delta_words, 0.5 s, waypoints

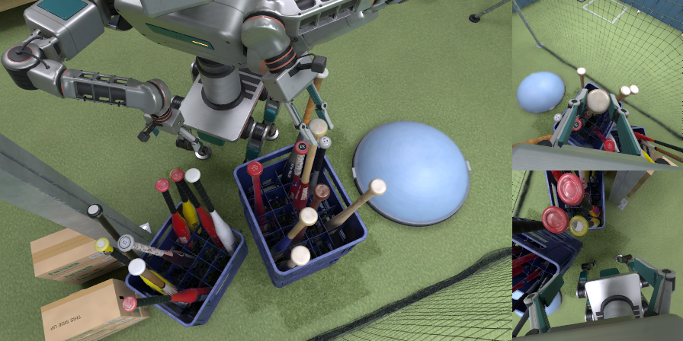R -312 1035 545, 0 100 0, -93 0 38, 144. L 115 710 397, 46 77 -44, -69 1 -72, 44. Camera 1837, -4 92 39, 100 4 0

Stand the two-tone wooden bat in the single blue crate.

R right 0 L left 78 up 110 near 50 cw 35 close 10
